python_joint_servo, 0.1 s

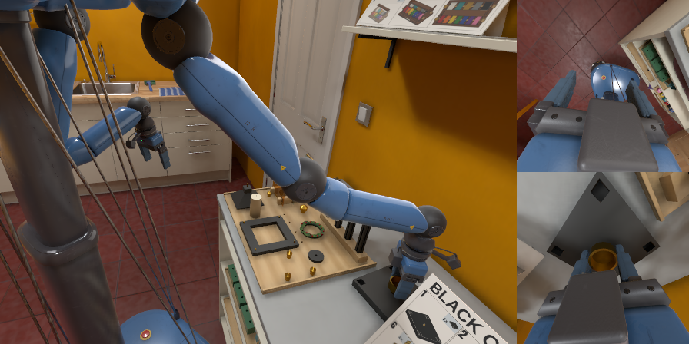R joints 53 37 43 0 -80 -168, 416 -655 52, 0 1 -100, 90 43 1, 48. L joints 6 -27 138 0 -99 0, 302 239 157, 21 2 -98, 10 -99 0, 94. Torso joints 831. Base. Camera -258 -640 671, 72 51 -48, 60 -79 6
right.servo_j([0.921, 0.647, 0.745, 0.007, -1.393, -2.936])
right.gripper.move(0.048)
left.servo_j([0.103, -0.472, 2.413, -0.002, -1.732, -0.003])
left.gripper.move(0.094)
torso.move(0.831)
base.move(0.000, 0.000, 0.000)

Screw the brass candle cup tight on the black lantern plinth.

right.servo_j([0.919, 0.646, 0.745, 0.007, -1.393, -2.934])
right.gripper.move(0.044)
